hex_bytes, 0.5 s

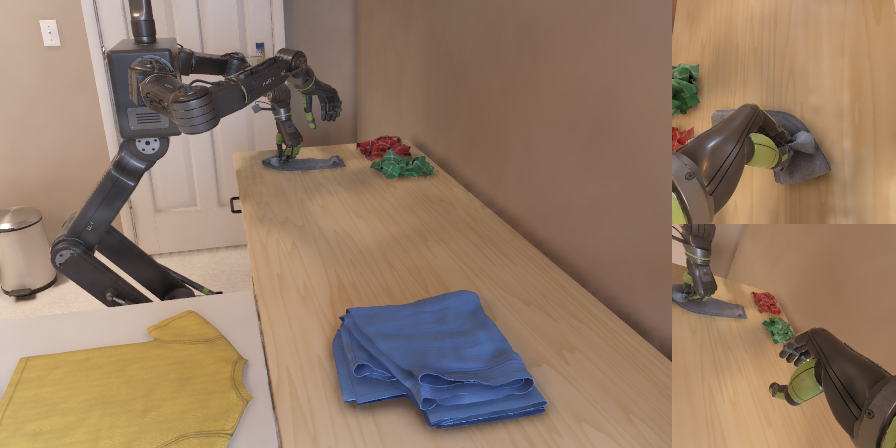R -52 392 1564, 9 98 15, 54 -18 83, 43, tips 15 18 124, 21 76 125, 4 76 125, -12 76 122, -28 78 109. L -197 615 1925, -27 92 27, -66 -39 65, 0, tips 15 -39 124, 21 -52 126, 2 -49 125, -13 -47 121, -27 -49 109. Base. Camera 1423, -1 41 91, 100 2 0

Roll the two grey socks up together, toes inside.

8038017FF8008008008DE8008008008008008008008008008008008008008008008007BF82CB0A81A80CD607C1A658F082661F8897FE6DA84C7F06F38027F96F0810800800800
